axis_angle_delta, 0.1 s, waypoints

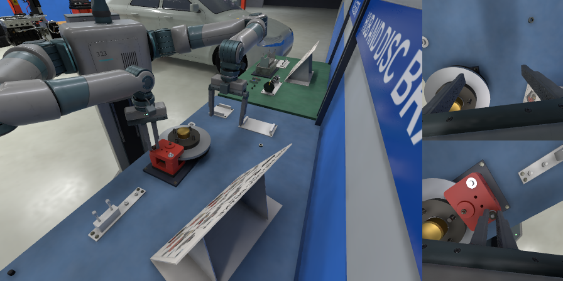R 429 -33 128, 0 0 -100, -29 -96 0, 16. L 500 271 179, 0 0 -100, 92 39 0, 126. Base. Camera 1006 -225 607, -61 50 -62, 62 78 2

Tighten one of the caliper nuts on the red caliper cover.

right position: -0.3 0.0 0.0; rotation: 0.00 0.00 -1.00 28.4; gripper: 0.0
left position: 0.0 0.0 0.0; rotation: -0.13 -0.27 0.95 0.4
base: 0.0 0.0 0.0
